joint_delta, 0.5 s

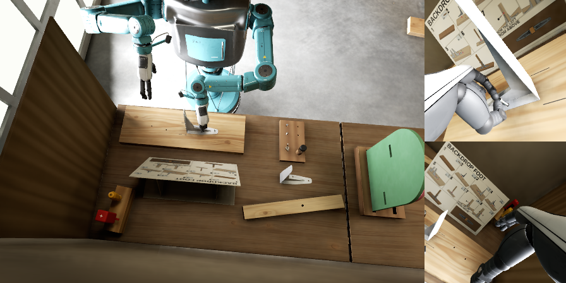R joints 130 39 -79 104 84 -97 64, 517 -157 342, 0 0 -100, 100 0 0, 96, tips 15 -12 123, 21 106 124, 4 106 125. L joints 102 14 -100 100 52 -93 111, 549 39 61, 4 -1 -100, -92 -38 -3, 0, tips 19 -36 106, 20 -54 108, 7 -45 63. Torso joints 224. Base. Camera 1054 153 1294, -33 -4 -94, -14 99 1

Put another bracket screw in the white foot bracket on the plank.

L497499498499497502501500t501494497i500506496m500500500 B500500500
